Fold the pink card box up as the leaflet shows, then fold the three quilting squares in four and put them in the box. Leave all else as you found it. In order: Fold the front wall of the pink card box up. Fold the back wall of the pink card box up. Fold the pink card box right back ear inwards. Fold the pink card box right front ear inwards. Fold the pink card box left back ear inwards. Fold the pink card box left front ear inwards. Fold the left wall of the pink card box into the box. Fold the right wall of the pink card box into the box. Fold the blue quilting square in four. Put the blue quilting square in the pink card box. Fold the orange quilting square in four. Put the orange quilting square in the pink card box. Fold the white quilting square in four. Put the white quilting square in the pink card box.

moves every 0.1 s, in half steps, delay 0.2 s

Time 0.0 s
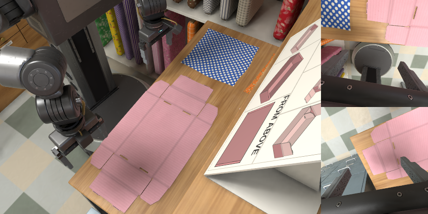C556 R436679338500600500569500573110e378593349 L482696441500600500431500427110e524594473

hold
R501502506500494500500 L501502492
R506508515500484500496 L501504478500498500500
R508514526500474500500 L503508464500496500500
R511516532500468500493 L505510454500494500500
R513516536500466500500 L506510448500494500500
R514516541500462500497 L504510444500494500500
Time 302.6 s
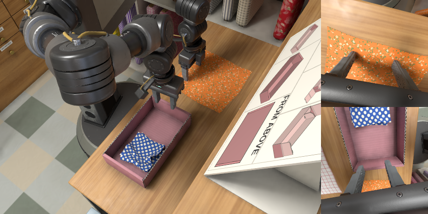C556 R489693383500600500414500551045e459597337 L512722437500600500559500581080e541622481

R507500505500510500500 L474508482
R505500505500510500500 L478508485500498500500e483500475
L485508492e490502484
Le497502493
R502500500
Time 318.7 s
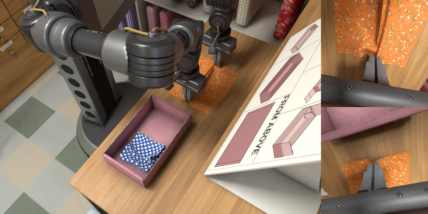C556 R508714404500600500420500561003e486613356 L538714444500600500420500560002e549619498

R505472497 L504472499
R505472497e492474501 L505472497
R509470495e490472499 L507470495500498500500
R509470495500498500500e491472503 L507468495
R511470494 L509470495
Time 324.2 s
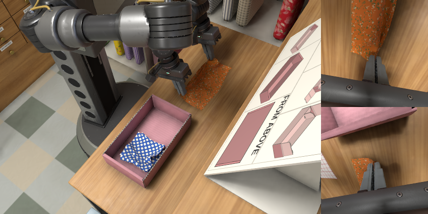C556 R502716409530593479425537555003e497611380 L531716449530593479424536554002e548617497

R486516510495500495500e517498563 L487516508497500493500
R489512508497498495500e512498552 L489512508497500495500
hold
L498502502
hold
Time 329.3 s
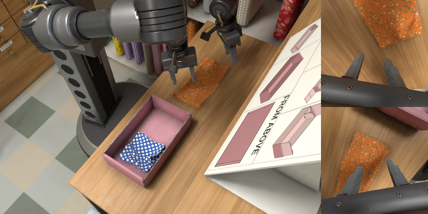C556 R505708416512599491401511491054e492602375 L551707439521597486483518597046e547609501

R517500509501472504505 L529496492505528495504
R517500511501472506500 L531498493507528495500
R519502511501470506504 L531498495507528497504
R520502513501470506500 L531498495507528497500
R521502511501468504505 L531498495505528495504
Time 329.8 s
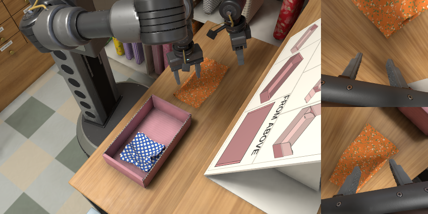C556 R509708419509599494406507468067e492603374 L558706437521597485507513599057e547608500

R520500513501468504500 L531498495505528495500
R518502513501468504505 L531498497507528495504
R520502513501470504500 L529498496507526497500
R521502511501472506504 L529498498505526495503e495490493
R521502511501472506500 L527498498505524497500e495492493
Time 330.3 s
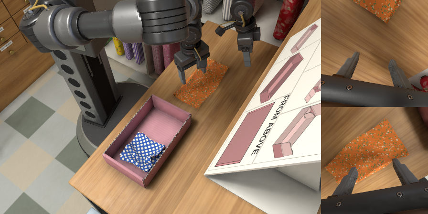C556 R515709422506600498418503442081e493604376 L566706436521597485532507595068e547608500

R519502511501472504504 L525498496505524497503
R517502511501474504500 L523498495505522497500
R517500511501476504503e504496513 L523498497505522495500
R515500510501478504500e506496517 L520498499505520497500
R513500508502480502500e504496515 L518498499503518496504
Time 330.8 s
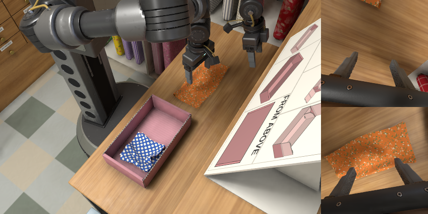C556 R519709424502600499431501427088e495605379 L572705435521597485548503588071e546607498

R511502508502484502500 L516498498502514498500
R509502505500486502500 L514500498502512498500e504512501
hold
R502498500500496500503
hold
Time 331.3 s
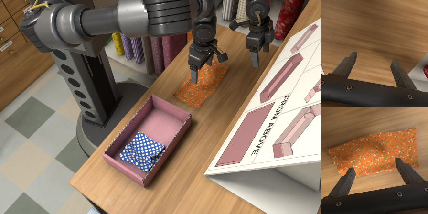C556 R521709426500600500442500419088e496604382 L575705435521597485558500581075e546608498

hold
hold
L500500500
hold
hold
hold
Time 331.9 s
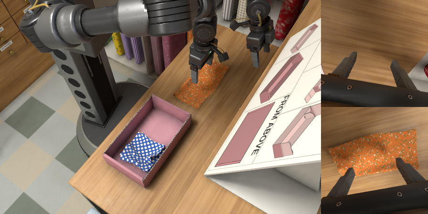C556 R521709426500600500442500419091e495604382 L575705435521597485558500582075e546608498

R500508500
R502516498
R504524499
R504526499
R504528499
R504528499
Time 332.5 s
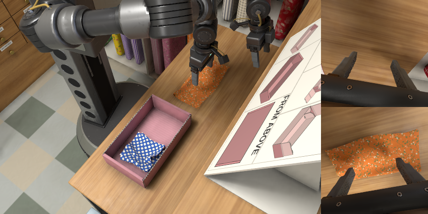C556 R522714425500600500442500419091e497607382 L575705435521597485558500582075e546608498

R502526498
R500522500
R500520500
R500518500
R500516500
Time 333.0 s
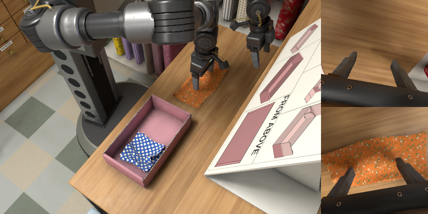C556 R523719425500600500442500419091e498612382 L575705435521597485558500582075e546608498

R500512500
R500510500
R500508500
R500506500
hold
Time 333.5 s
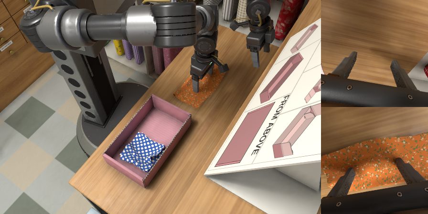C556 R523722425500600500442500419091e498614382 L575705435521597485558500582075e546608498

R500506500500500500495
hold
hold
hold
R498506500500500500493
R500506500
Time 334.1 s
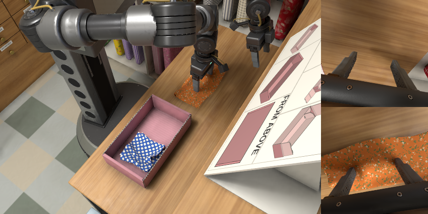C556 R523722425500600500442500419081e499614382 L575705435521597485558500582075e546608498

hold
hold
R500506498500500500494
R498506500
hold
hold
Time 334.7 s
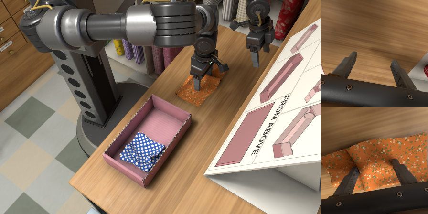C556 R523722425500600500442500419074e499614382 L575705435521597485558500582075e546608498

R498506500500500500493
hold
R500506498
hold
R500506500502500502494
hold
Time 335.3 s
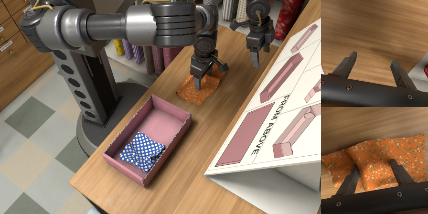C556 R523722425500600500442500419062e499614382 L575705435521597485558500582075e546608498

R498506500
R498506500500500500493
hold
R500506500
hold
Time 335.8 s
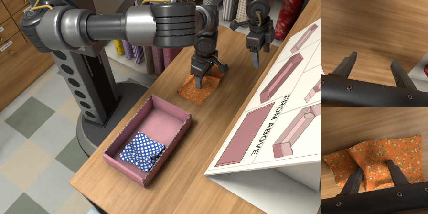C556 R523722425500600500442500419055e499614382 L575705435521597485558500582075e546608498

R500506500500500500494
hold
R498506500500500500493
hold
hold
R500506500
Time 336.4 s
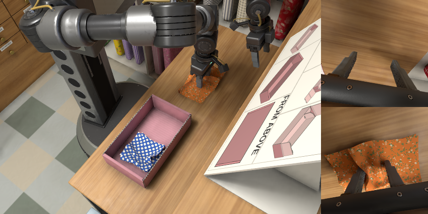C556 R523722425500600500442500419043e499614382 L575705435521597485558500582075e546608498

R500506500500500500494
hold
R498506500500500500493
hold
hold
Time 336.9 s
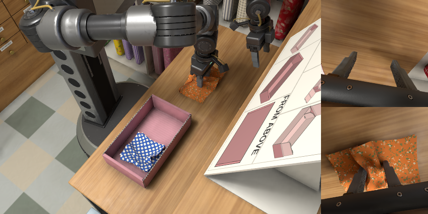C556 R523722425500600500442500419032e499614382 L575705435521597485558500582075e546608498

hold
R498506500500500500493
hold
R498506500500500502494
hold
hold
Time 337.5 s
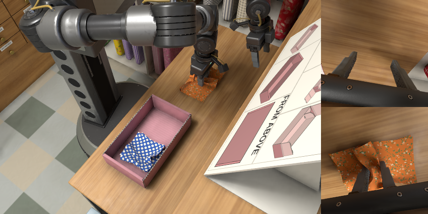C556 R523722425500600500442500419019e499614382 L575705435521597485558500582075e546608498

R500506500500500500493
hold
R498506500500500500495
hold
R498506498500500500495
